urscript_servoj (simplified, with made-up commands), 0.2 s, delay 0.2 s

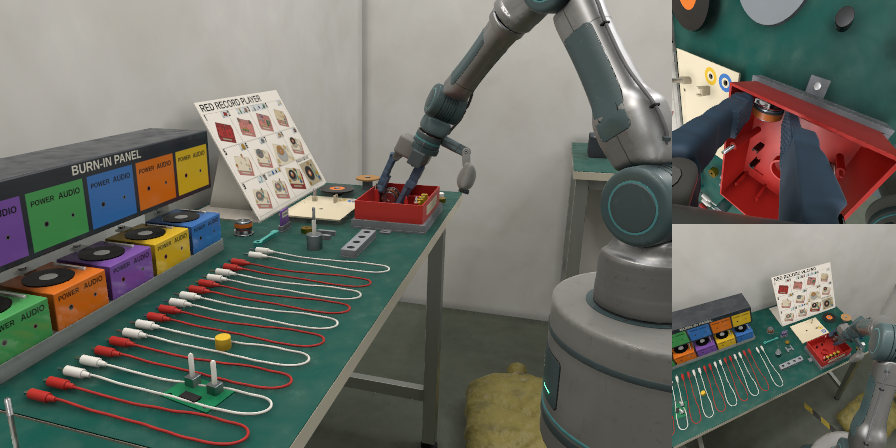R joints 46 28 106 32 31 -156, 501 -382 30, 42 -3 -91, -90 8 -42, 39. Torso joints 18. Base. Camera 272 995 382, 26 -92 -29, -96 -27 -1
servoj([0.7944, 0.4801, 1.8472, 0.5582, 0.5471, -2.7191])
rq_move(144)
set_torso([0.018])
set_base([0.000, 0.000, 0.0000])

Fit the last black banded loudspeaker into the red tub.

servoj([0.8003, 0.4373, 1.8435, 0.5238, 0.5885, -2.6830])
set_base([0.000, 0.000, 0.0001])
